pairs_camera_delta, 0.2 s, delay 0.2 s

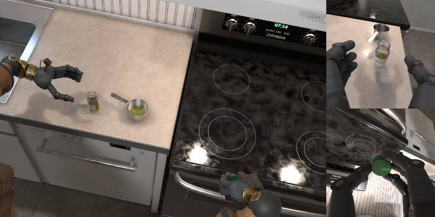R 216 221 1154, -14 -8 99, -93 35 -10, 32, tips 0 -23 144, 23 11 146, 0 26 145, -23 10 146. L -338 -81 1437, 92 32 24, -12 80 -59, 92, tips 0 56 145, 23 -54 147, 0 -54 146, -23 -54 147. Camera 1306, 7 -54 -84

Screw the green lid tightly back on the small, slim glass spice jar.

R: position x=+0 y=+0 z=+0 grip=-15 thumb thumb_x=+0 thumb_y=+28 thumb_z=-13 index index_x=+0 index_y=-13 index_z=-6 middle middle_x=+0 middle_y=-20 middle_z=-7 ring ring_x=+0 ring_y=-12 ring_z=-6 | L: position x=-21 y=+28 z=+25 rotation rx=+2.6 ry=+3.5 rz=-3.6 grip=+1 thumb thumb_x=+0 thumb_y=+1 thumb_z=+0 middle middle_x=+0 middle_y=+0 middle_z=+0 ring ring_x=+0 ring_y=-1 ring_z=+0
